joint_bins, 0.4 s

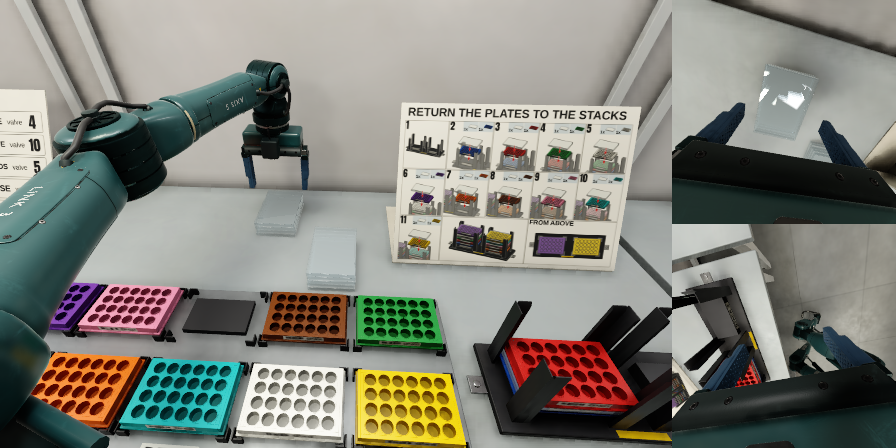R joints 105 91 -82 130 -74 108 -66, 287 -364 172, 0 1 -100, -95 -31 0, 104. L joints 90 32 -86 40 -93 94 -154, 621 356 85, -1 1 -100, 31 -95 -2, 104. Torso joints 360. Base. Head 21 39. Camera 110 30 441, 73 27 -62, 35 -94 0

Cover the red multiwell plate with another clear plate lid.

128 128 128 128 128 128 128 241 123 131 128 135 128 124 128 240 128 128 128 128 128 128
